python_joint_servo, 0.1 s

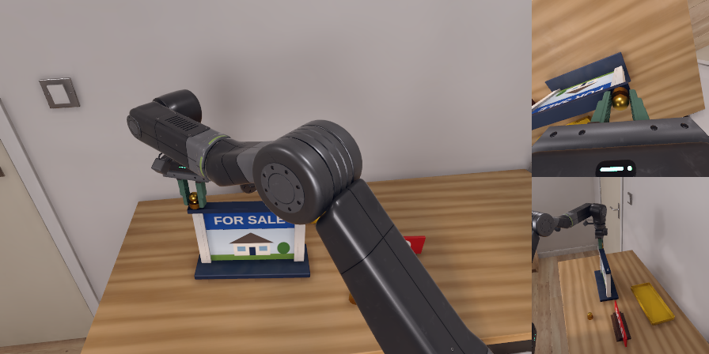R joints -46 56 31 0 93 64, 585 456 220, 0 0 -100, 30 95 0, 29. Torso joints 412. Camera -43 293 682, 84 -1 -54, -3 -100 -3
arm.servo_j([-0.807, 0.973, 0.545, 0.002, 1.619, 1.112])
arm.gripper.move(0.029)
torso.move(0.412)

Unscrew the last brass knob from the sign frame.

arm.servo_j([-0.807, 0.978, 0.538, 0.003, 1.625, 0.624])
arm.gripper.move(0.001)
